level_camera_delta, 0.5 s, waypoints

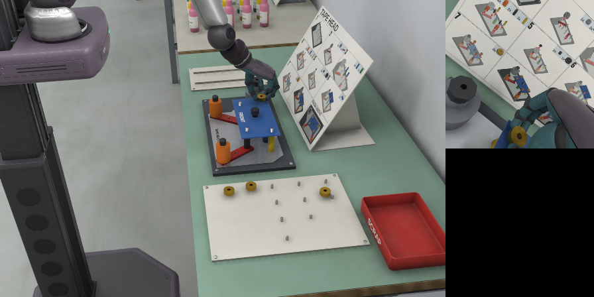R 86 756 1347, 0 100 0, 98 0 19, 18, tips 14 31 123, 23 63 124, 7 66 125, -10 40 60, -21 39 54. Base. Camera 845, -2 57 82, 100 3 0

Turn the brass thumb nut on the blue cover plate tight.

R500499498500606499484t506528488i498489497m499485494r500501497l500501498 B500500500
